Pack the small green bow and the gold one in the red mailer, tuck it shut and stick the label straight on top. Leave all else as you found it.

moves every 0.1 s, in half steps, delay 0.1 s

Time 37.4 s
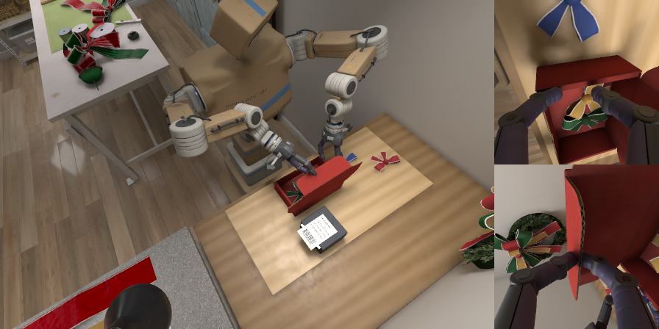C559 R535685345575537445480592535000t500494644i500507646e446631352 L557715376494595470549476416032t500525646i500476647e592636439

hold
Rt500520488i500466476
R497500499t500516492i500473484 Li500499500
R497490499502500503500t500505498i500490496 Lt500496499i500506499
R497480499505500504500t500499500i500501500 Lt500493498i500511497
R496472500511502507500t500497500i500503500 Lt500490497i500516495
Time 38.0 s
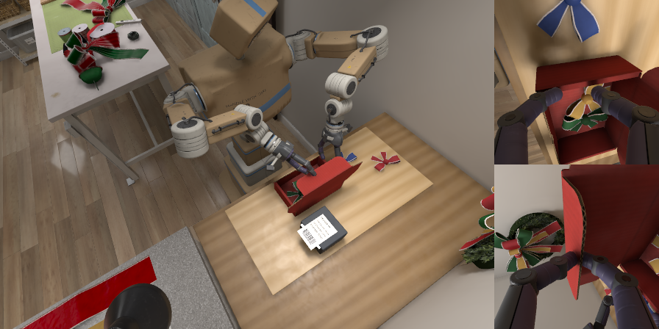C559 R534684345575538446480591535000t500493644i500508647e445630352 L557716376495595470549476416028t500523645i500478646e592636439

R490470503519502512500t500496500i500505500e475470505 Lt500502501i500497501
R480464509525500516500t500484500i500516499e462464506
R471458514531500517500t500482501i500513500e455464505 L499494503
R466456517531500517500t500487501 L501486502499496503500i500495501
R461460513530500515500t500497501 L507476500498492508500i500496501
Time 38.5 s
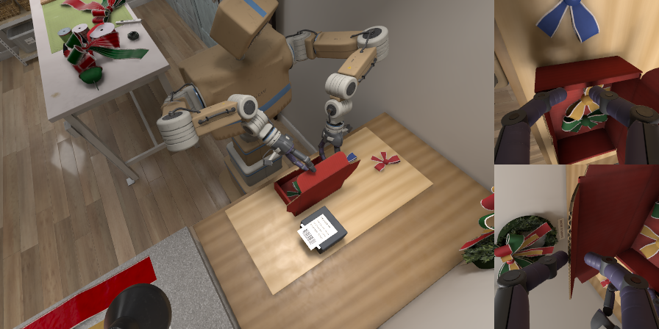C559 R530676347569556455470580553028t500476645i500521647e436621354 L558716376495595469549476416027t500523646i500479646e593636439

R460478491526504513500t500502500 L522468499497488511500
R459498466528510512500 L539462496497488511500i500499500
R458510448531514510500 L551460492499486510500
R458518443532514512500 L552460491499486510500
R460524442532516512500 L554460490497486511500
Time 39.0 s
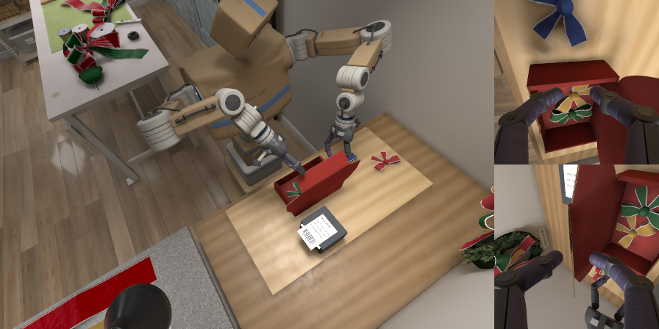C559 R520675341560573467467560573030t500476646i500523647e426623350 L566707374490594467559479422030t500523646i500477646e597635446

R463532443534516511500 L554460490497488511500
R466538446534516511500 L551462484496488509500
R469540446532516512500 L546462480498488508500
R471542450532516512500 L536464475498488508500
R471546454531516510500 L528466468498490508500
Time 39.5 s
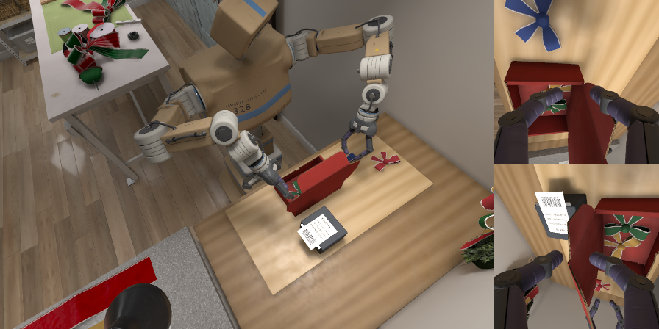C559 R511686325548587486475529592030t500476646i500523647e425630347 L580697369484592463570484431030t500523646i500477646e598633449

R475540464526512508500 L517474469497492506500
R481532474520510507500 L511478475499494505500
R489518488 L505486488
R495504499503502501500
hold
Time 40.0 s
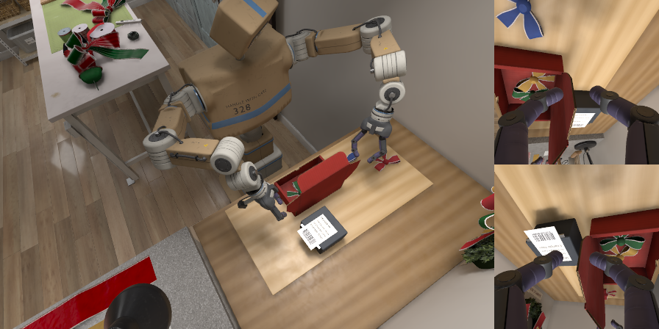C559 R507693319543590496480514597030t500476646i500523647e427633346 L583693363482591462574487434030t500523646i500477646e595632445

hold
R499498503
hold
hold
R501498502
hold
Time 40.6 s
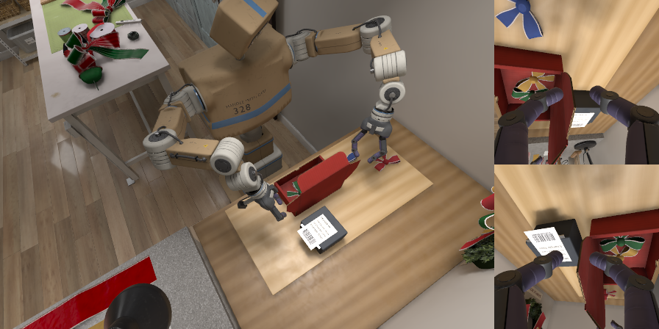C559 R507693319543590496480514597030t500476646i500523647e427633346 L583693363482591462574486434030t500523646i500477646e595632445

hold
R498498504
hold
R503500505501500502500t500504501i500495500 L493500500t500495500i500505500
R513504506502498503500 L485504490501498502500
R518508508502498503500t500504500i500495500 L480508486502496503500t500495500
R519508510503502501500t500506500i500495500 L479510487500494504500t500495500i500505500
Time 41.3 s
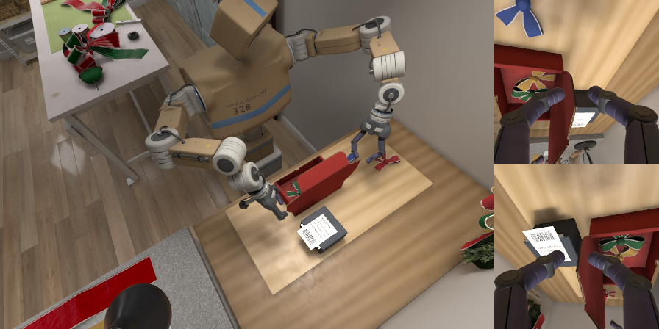C559 R509694320542591497479513597023t500480646i500519647e431633346 L581694362482591462574487434022t500519646i500480646e594632443

R517508513502506499500t500506500i500495500 L478508490499492503500t500495500i500505500
R519508517502508499500t500505500i500495500 L477508492499492503500t500495500
R512506514501508497500t500506500i500494500 L481506495499494503500t500495500i500505500
R507502508t500506500i500494500 Lt500495500i500505500
Rt500505500i500494500 Lt500495500i500505500
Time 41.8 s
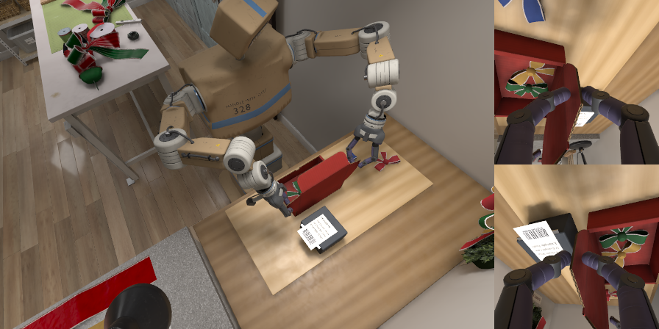C559 R513696322542591496484512598007t500488646i500512647e433635346 L577696359482590461578489439008t500512646i500487647e593634441

Rt500506500i500494500 Lt500495500i500505500
R498498504502504499500t500502499i500498499 L499498503498494501500t500495500i500505500
R496498505505512497500t500505497i500492496 L498498504499488505500t500498499i500503499
R495500507509522495500t500509495i500486493 L497500506501478509500t500495497i500509496
R495498507509530492500t500511495i500484492 L495500507500470512500t500491494i500515492
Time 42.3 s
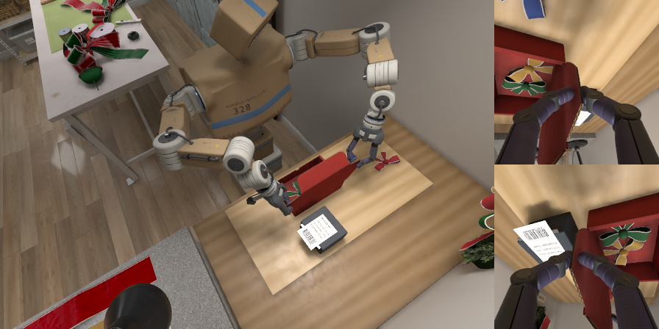C559 R513696322543590496490509599001t500491646i500508647e432636345 L577696359482589459582491443002t500508647i500490647e595635442

R493498508511534491500e481508495 L494498510499466514500t500489494i500516492e514508513
R493498511514536492500 L493498511498466517500t500489495
R494498513514534492500i500484492 L493496511501466518500
R494498513516534491500 L491498512501466518500
R494498513516534491500 L490498510501466518500
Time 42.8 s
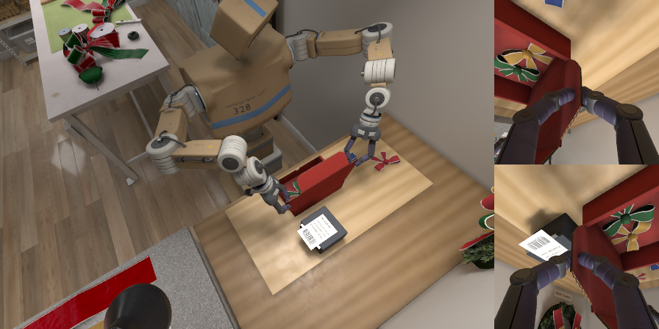C559 R513697325547588492520498598000t500492646i500508646e426639343 L575696360483587454595503470000t500507646i500491646e599638446

R495498515517534493500 L490498510501466518500
R497498515519534493500 L488498511504466519500
R497498515519534493500 L487498510504466519500
R498496517518534494500 L486498508506466518500
R501498518519536496500 L484496509506466518500
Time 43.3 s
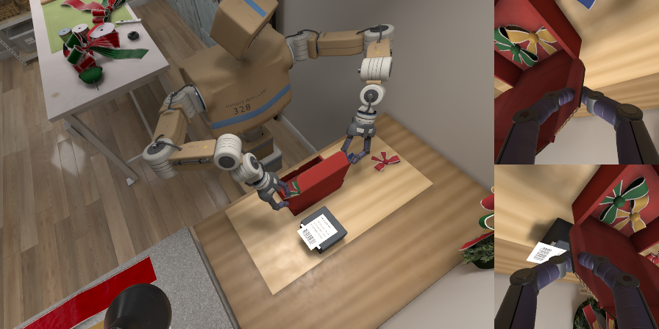C559 R512697328550586491548482586000t500492646i500508647e424641342 L573697363484586451598519500000t500507646i500491646e601640448

R502498520519534496500 L482496508506466518500
R504498519517536497500e509488504 L481496507507466517500
R505496520518534499500e513482506 L478498506509466516500e489492485
R508496521519534501500e520484507 L477498504508466514500e485482486
R512498525517534502500e528484509 L472498500510466513500e479480480
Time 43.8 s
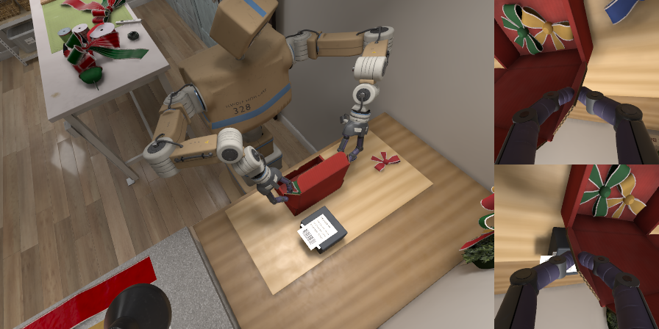C559 R513697332548587489570469564000t500492646i500508647e426639343 L569697364486587453590531530000t500507645i500491646e599639446

R519498528514532504500e539480512 L465496495509470511500e472482472
R520500530507524500500e536488510 L463498496503478505500e476484475
R515504530498516497500 L468506505495486499500e490492490
R503512533486508492500 L472514516485494490500e506502506
R490522536476502486500 L475522528476498486500t500492497i500517492e516512516
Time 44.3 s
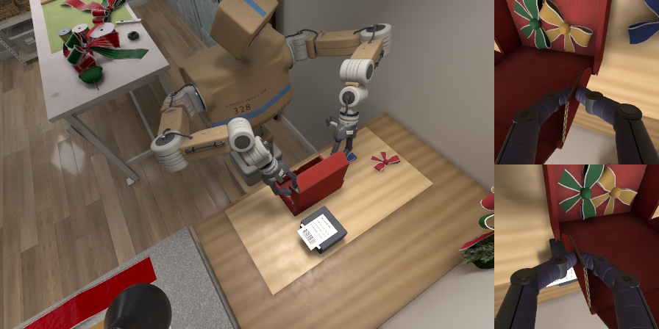C559 R517698338545588484582466545000t500493645i500508646e432636345 L561698364492587452581534548000t500506645i500491646e596636443

R482530536468500481500 L477530536469500483500e522524518
R479536535466500481500 L480536537467500482500e519532510
R479538528467500480500 L484540532467502482500e510534497
R480542525468500481500 L488544528468502481500
R481542520469498483500e534514503 L490542527471500482500
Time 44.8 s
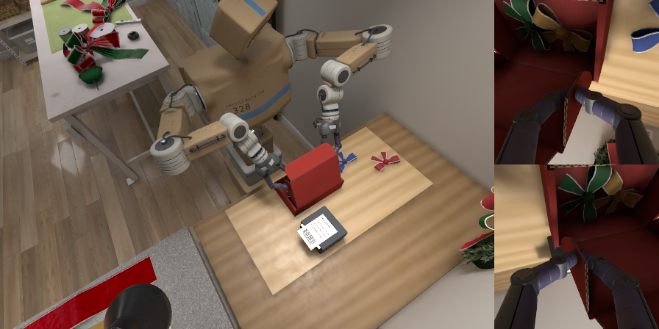C559 R513705346558572461577467554000t500494645i500508646e432642343 L557705371504571430586533539000t500505645i500491646e599642444

R487532517476498486500e545498511 L493532520476500486500
R490520510483500491500e537492511 L496520514483500491500
L498510508493500495500
R496502505497500499500
hold
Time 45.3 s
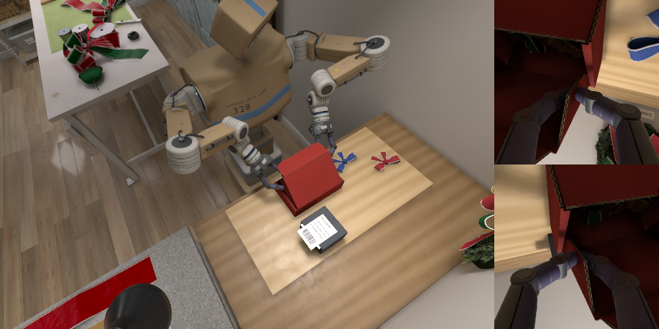C559 R510711348564560452574469560000t500494645i500508647e439641345 L556711374510559420589531534000t500506645i500491647e597646440

hold
R499498503
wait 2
Rt500508497i500483491 Lt500496498i500509496
Lt500499500i500501500
Lt500502500i500498500
Lt500504500i500496500
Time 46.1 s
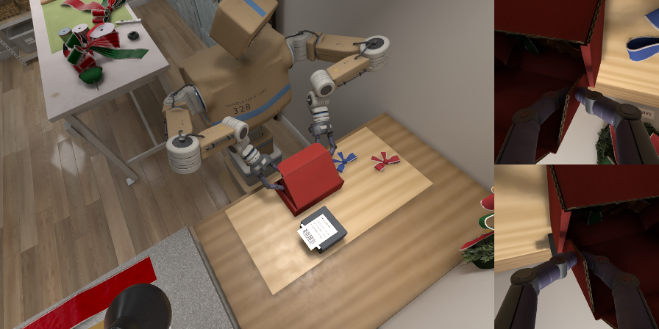C559 R510711348564560451574469560000t500493645i500508646e439641345 L556711374510559420589531534001t500506645i500489647e597646440

Lt500513500i500490499
Lt500524500i500479500
Lt500522500i500483500
Lt500513500
Lt500503501
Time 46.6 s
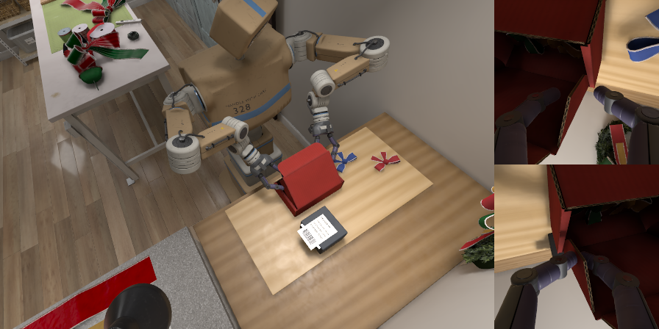C559 R510711348564560451574469560000t500494645i500508646e439641345 L556711374510559420589531534045t500532646i500470647e597646440

hold
Lt500499500
hold
L491498512
L478504529e464464470
L476506535501506497500e470466476
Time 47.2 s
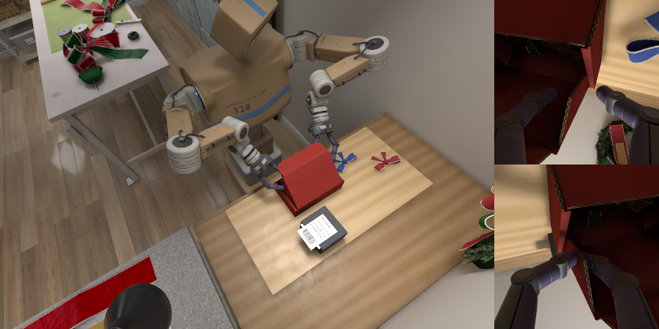C559 R510711348564560451574469560000t500494645i500508646e439641345 L555712377510559420589531534045t500531646i500469647e594644437

L483504526504516491500
L493500516506524487500
L498496513508530486500
R500498504 L496488514507534484500
L495480515507536484500
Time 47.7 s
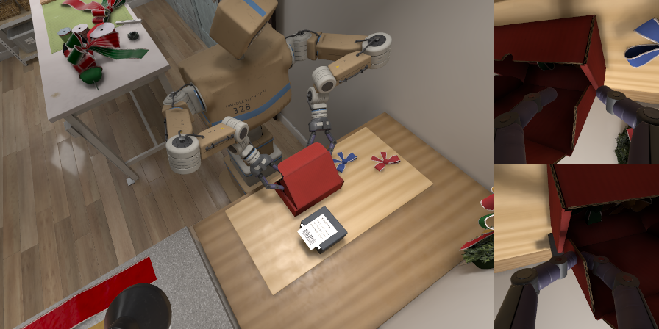C559 R510711348564560451574469560000t500493645i500508646e439641345 L553712381500563422597520516045t500531646i500469647e602648447

L493470516509536483500
L494462517508536482500
L494456517506536483500
L493450520506536483500
L490446519505536481500
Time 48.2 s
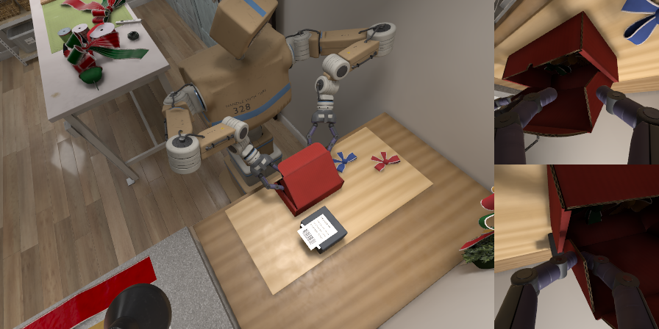C559 R510711348564560451574469560000t500493645i500508646e439641345 L551703385486569429599505485045t500531646i500469647e607644460

L486444515504534479500
L478446501502534480500
L470446485500534479500
L465456467500534479500
L459468452500532479500
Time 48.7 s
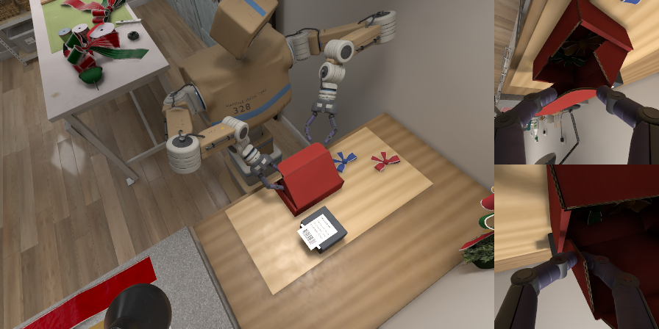C559 R510711348564560451574469560000t500493645i500508646e439641345 L546691384478573435589488456045t500531646i500469647e604635459

L454480444500534479500
L452488440500534479500
L453494442497534479500
L459498450497532479500
L472502463498532480500
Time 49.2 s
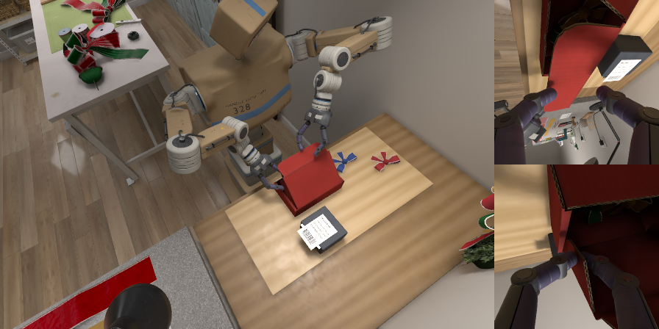C559 R510711348564560451574469560000t500494645i500508646e439641345 L534689369474578443569473432045t500531646i500469647e594632443

L484504479498532480500
L494504494497530483500
Rt500507497i500482491 L498502501496524486500
L501502502499516491500
hold
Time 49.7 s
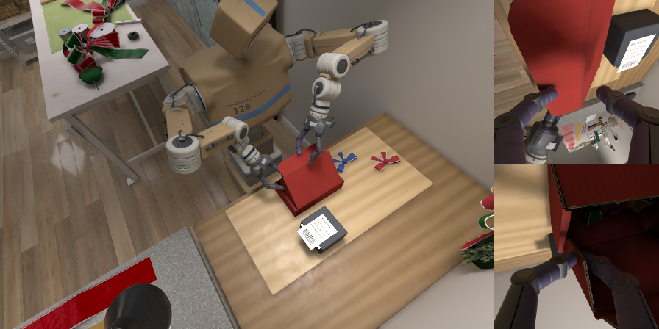C559 R510711348564560451574469560000t500493645i500508646e439641345 L532690366471581448547464419044t500531646i500470646e591631440

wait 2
Rt500503499i500491496
Rt500501500i500499500
Rt500498500i500502500
Rt500496500i500504500
Rt500490500i500509499 Li500498500
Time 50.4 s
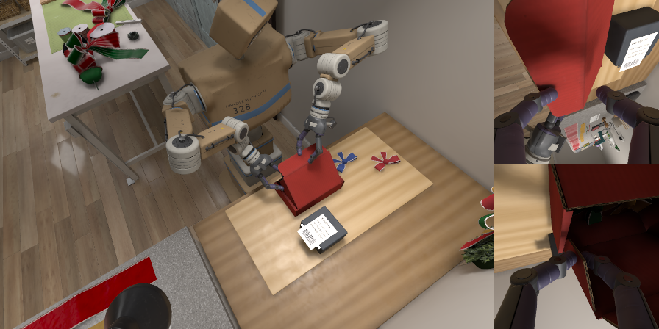C559 R510711348564560452574469560003t500491646i500510647e439641345 L532690366471581449547465419044t500531646i500470646e591631440

Rt500489500i500510499
Rt500493500i500510499 Li500498501
Ri500507500
hold
Li500497501
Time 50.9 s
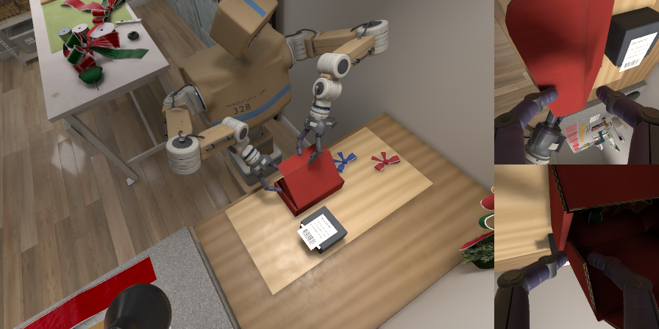C559 R510712348564559452574469560023t500481646i500521646e439641345 L532690366471581449547465419043t500531646i500471646e591631440

R495498515
R487502533i500500501e548466528 Li500496501
R476510539506500503500i500499501
R470516531515498510500i500497500 Li500497501
R461516513523496512500i500497500
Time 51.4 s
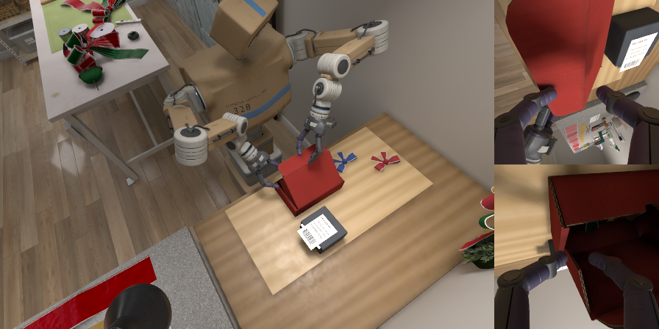C559 R507714354563563455574468559023t500481646i500521647e443637348 L533690367471581448547465419045t500531646i500469647e591631440

R453508495529494511500i500497500
R458494471533494509500
R474476448534496506500
R503462429534496503500 Li500499500
R534452418533498502500
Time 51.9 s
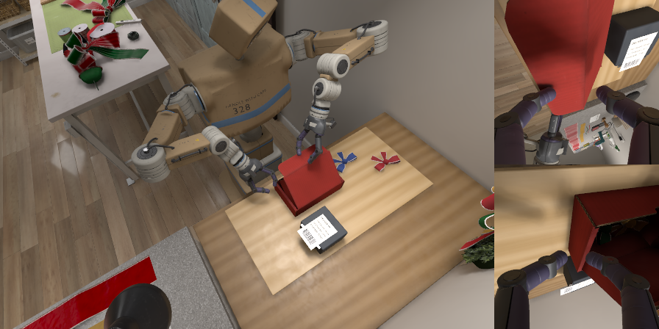C559 R499712345559577476575458551020t500481646i500518647e410645342 L532690366472581448547465419046t500531646i500468647e591631440

R561452426531500501500
R582462446528500500500 Li500500499
R598476466526500501500
R608490486524502502500 Li500501499
R612500502524502502500 Li500501500
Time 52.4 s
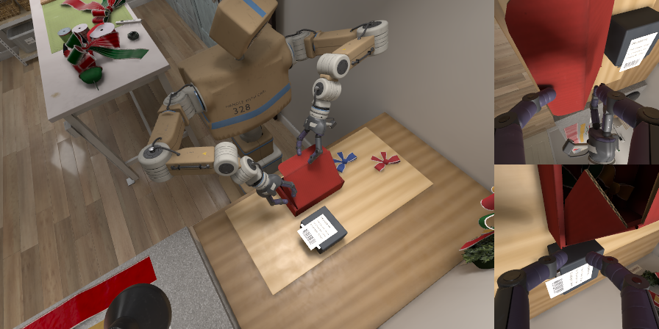C559 R520705332558582497576448539020t500481646i500518647e426644342 L532690366472581448547465419046t500531646i500469646e591631440

R611512512523502500500e621510522
R601522518521502500500
R591530521520504498500
R571534524517504497500 L498498504
R547534521516502495500 L498500504
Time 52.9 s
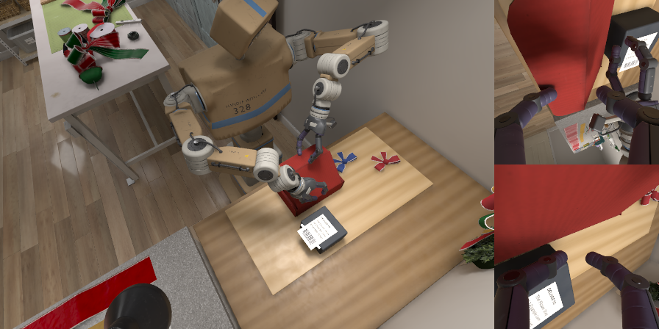C559 R545711337558581512576441527020t500481646i500518647e452649349 L532690366472581448547465419044t500531646i500470646e591631440

R524528518511502496500 L498504504
R509514511 L497510502
R499504505502502499500 L498516501i500499501
L500518500
L501518497
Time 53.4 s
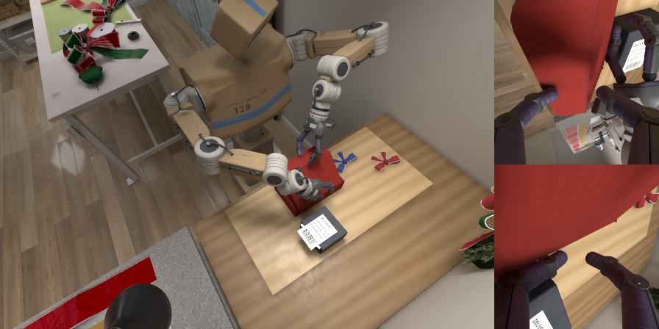C559 R549715339559579516575439523020t500481646i500518647e455653350 L532693366471581448547465419043t500531646i500471646e592633440

L502518496499500498500i500498501
L501518495
L503516494i500498500
L504518491e502510496
R498498504 L506522490
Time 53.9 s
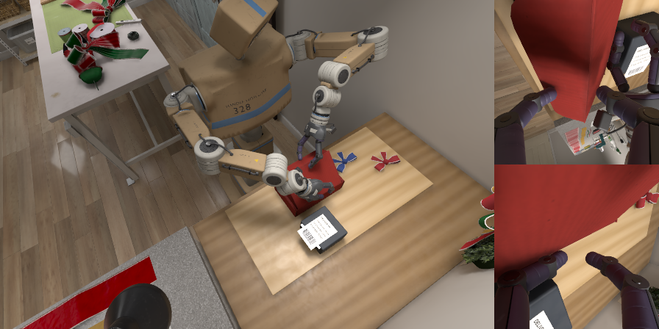C559 R549715339559579516575439523020t500481646i500518647e455653350 L533698365472581448546465419046t500531646i500468647e592636438

R496498505 L504526491
R497500506 L503528494496500498500
R497500506t500500501 L502532496494500497500i500502500
R495500507t500499501 L500536500494500497500i500503500
L498536504i500504500
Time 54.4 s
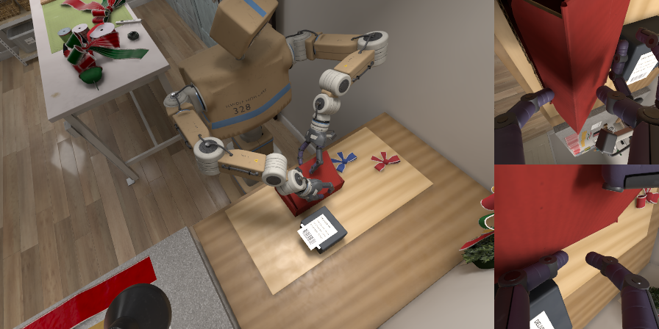C559 R548715339559579516575439523019t500483646i500518647e455653350 L534706363472580447546462419048t500531646i500466647e593641437

L495532507495500496500i500505500
L495532507499500498500t500497499i500506499
Rt500497501 L495534507509500504500t500493499i500509498
L497528506514498508500t500494499i500510498
Lt500496500
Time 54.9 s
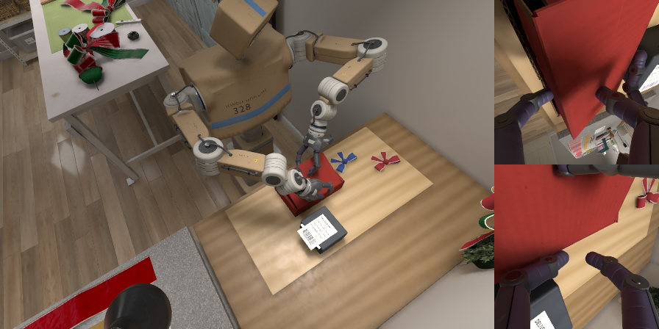C559 R548715339560579516575438523018t500483646i500518647e455653349 L533713365471581449546466418046t500528645i500466647e593645436

Rt500496501 Li500510498
hold
hold
Rt500489501i500506500 L496504509506500503500t500499500i500505499
R496498505500500500500t500487501 L489504518513500506500t500500499i500500501
R484492493497502495500t500486502 L489510518517500509500t500501500i500497500
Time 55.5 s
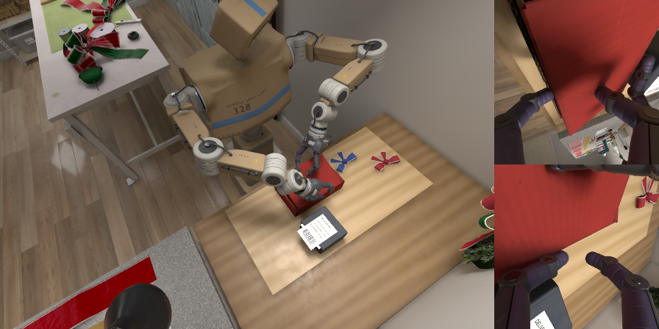C559 R549715339560579516575438524022t500481645i500520647e454653349 L532714366470582452547469417046t500531646i500468646e593646436

R467484480494506490500t500487502 L492512514518500511500t500502499i500493500
R446476466493510483500t500494501 L495514507519500510500t500501500i500497500
R430476459492512482500t500503500 L498512504519500510500
R418484455491512480500t500506499e386518471 L498512501517500509500
R411490450490512478500t500506499e380522477 L498510501514500508500t500498500
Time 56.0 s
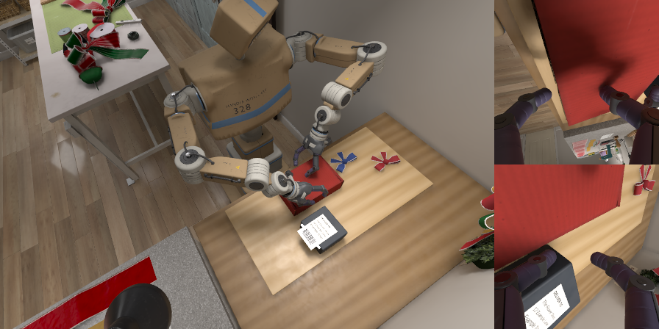C559 R538711332569572507569432522037t500470647i500524647e432655341 L531717368463585464549485414054t500534645i500463647e593648434

R411500445490512478500t500504499e385530488 L498508501513500506500
R415508441490512478500e395538498 L499508503
R431518432489512476500e415544505 L499506503t500498500e494500494
R450520421488514475500 L499498503
R474520411487514473500 L499482503
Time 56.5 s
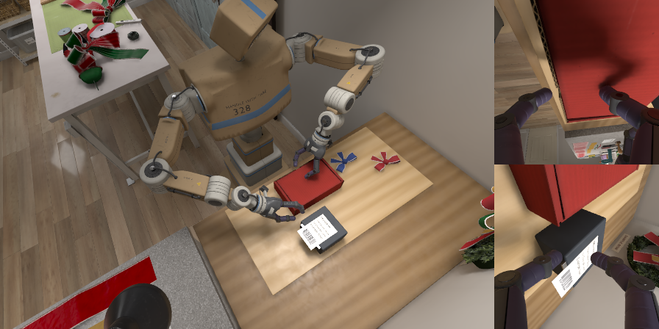C559 R517713313583555490555420523032t500475646i500524647e407664341 L531718368460586469549492413053t500533645i500464647e592648433

R491524413487514473500 L502466503t500501500
R505514437489512476500 L515458503501498502500t500503501
R506508466492508482500 L533462504501494502500t500504501
R506502490494504490500 L559474505502488503500
L578482508504482502500
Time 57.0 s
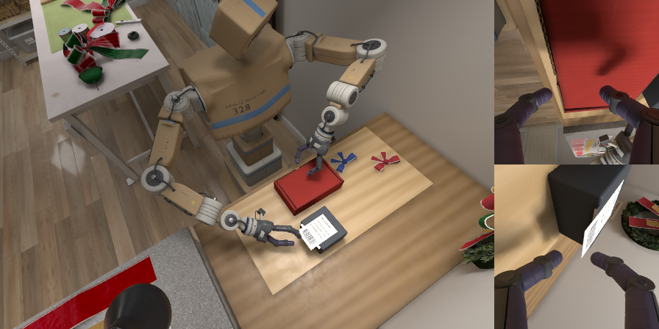C559 R516717298590539480543413525032t500475646i500524647e407674342 L535711368460586469552493415056t500536646i500464647e594644437

L592486507504480502500
R502496503 L592486507504480502500
L577490506504484502500
L559492505501488502500
L533494504500494500500
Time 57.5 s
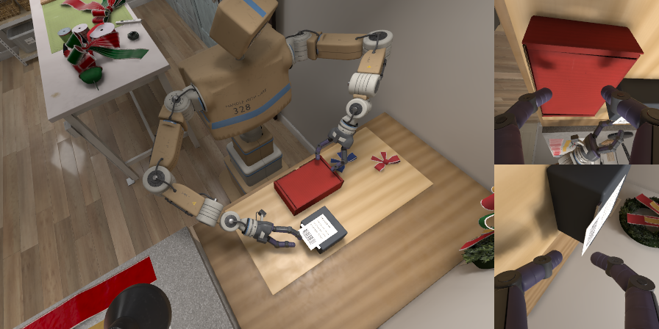C559 R517717298590538479543413526032t500475646i500524647e407674342 L557708369463586465565497424056t500537646i500464647e601644446

hold
hold
hold
hold
hold
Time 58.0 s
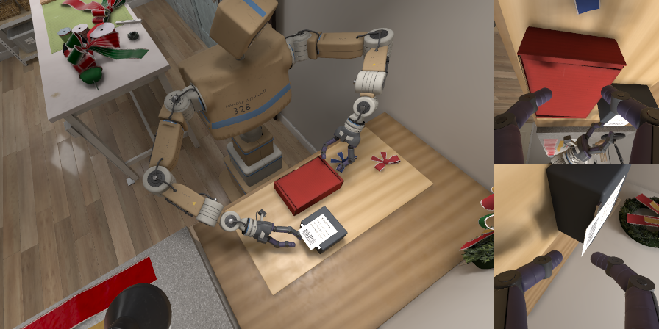C559 R517717298590538479543413526032t500475646i500524647e407674342 L560708369463586465566497425056t500537646i500464647e601644447

R500494504
hold
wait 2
R517500506500502500500t500505500i500494500 Lt500488500i500512500
R534504511
R542502513t500505500 Lt500488500i500513500
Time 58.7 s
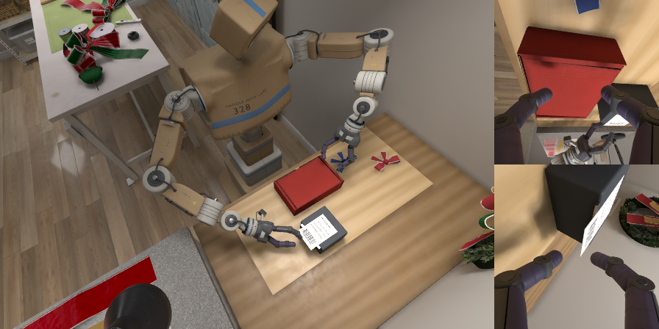C559 R519717299590538479543413525027t500478646i500522647e409675342 L559708369464586465566497425046t500531646i500469647e601644447

R537498511t500505500i500494500 Lt500498499i500503499
R522496510t500505500i500494500 Lt500495499i500507498
Rt500505500i500494500 Lt500495500i500505500
Rt500505500i500494500 Lt500496500
Rt500505500i500494500 Lt500500501i500500501
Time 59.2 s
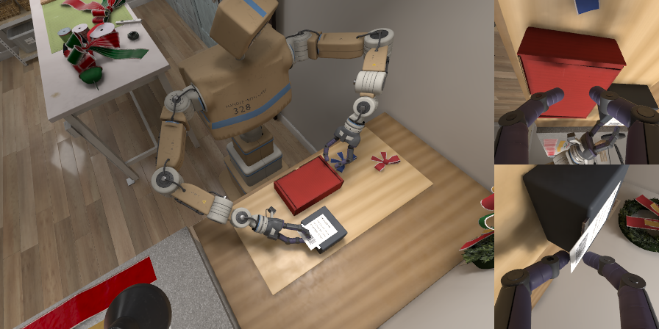C559 R525717300590538478543413525011t500485646i500513647e413676342 L560708369463586465566497425024t500520646i500480646e601644447

Rt500505500i500494500 Lt500496499i500506498
Rt500505500i500494499 Lt500501500i500501500
Rt500505500i500495499 Lt500496499i500507498
Rt500505500i500499499 Lt500501500i500499500
Rt500504498i500492497 Lt500496499i500505498
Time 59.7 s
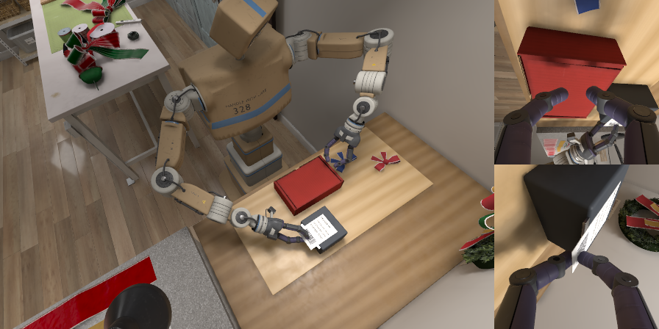C559 R525717300590538478543413525000t500491647i500509647e413676342 L560708369463586465566497425017t500518645i500484646e601644447

R501496502t500507496i500486493 Lt500501501i500497501
R502486503t500509494i500480490
R499476503t500509495i500482491
R497466502i500483492
R493458500t500509496
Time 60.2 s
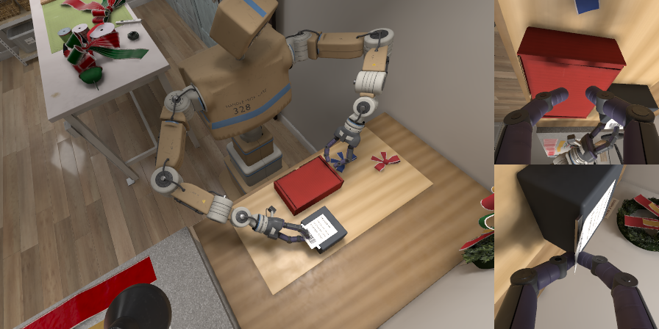C559 R526714300590538479543413525000t500493645i500506646e413674341 L560708369463586465566497425020t500519646i500482646e601644447

R489444497t500507497i500486494e495468496
R489434497t500504498i500491496e493458495
R492432498t500502499i500494497e495460496
R492442498
R495458499
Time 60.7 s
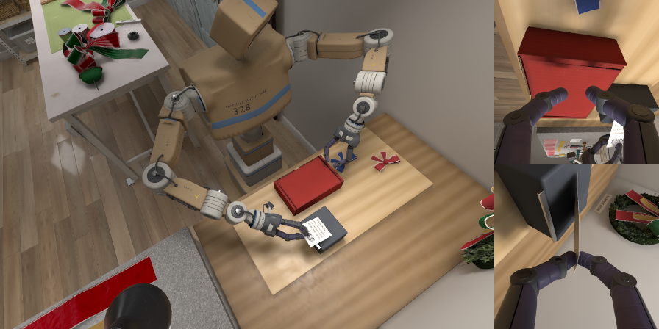C559 R523700299590538478543413525000t500493645i500506646e410665340 L560708369463586465566497425020t500519646i500482646e601644447

R497484502 L499498503
hold
hold
hold
hold
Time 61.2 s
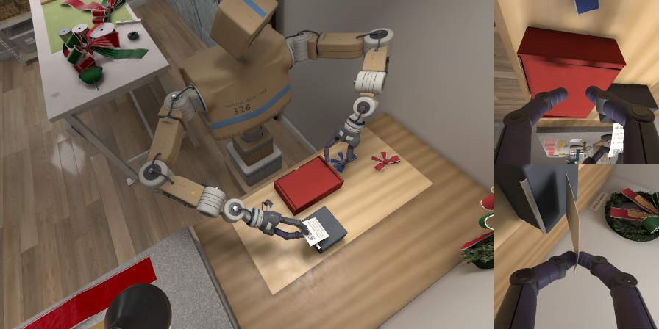C559 R523697299590538478543413525000t500493645i500506646e410664340 L560708369463586465566497425020t500519646i500482646e601644447

hold
L500498504
hold
hold
hold
R503498533
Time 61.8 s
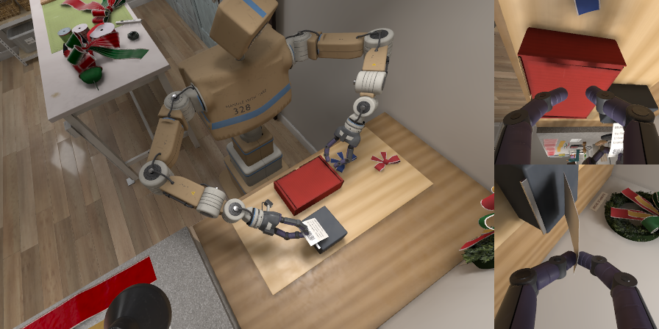C559 R523697299590538478543413525000t500493645i500506646e410664340 L560708369463586465566497425020t500519646i500482646e601644447

R507498568
R511498595499502498500
R513496606
R513498610
R513502615
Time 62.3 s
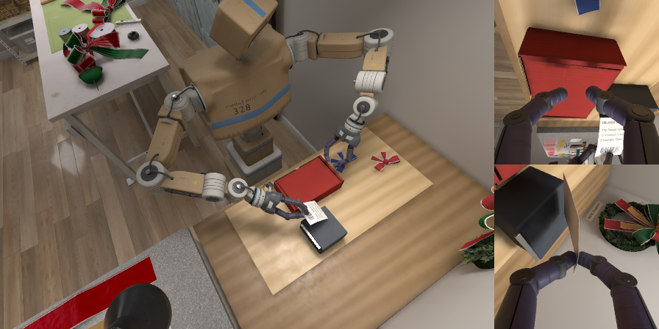C559 R526697321590538477543413525000t500493645i500506646e406666341 L560708369463586465566497425020t500519646i500482646e601644447

R513504615498500501500e521502497
R513506615
R514506608
R511510595499500498500
R506516570497500499500
